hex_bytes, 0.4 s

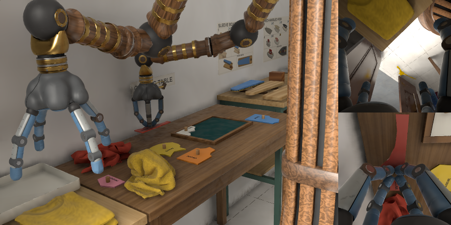R -113 445 1498, 0 100 0, 6 0 -100, 8, tips 0 -14 178, 14 0 178, 1 13 179, -13 0 179. L -240 273 718, 0 100 0, 66 0 75, 195, tips 0 110 179, 110 0 179, 0 -110 179, -110 0 179. Base. Camera 514, -2 26 97, 100 6 0

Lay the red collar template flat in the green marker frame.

8D67927AC7FF802A63FFF800800800800800800800800800800800800800800800800800800000800800800800800800800800800800800800800800800
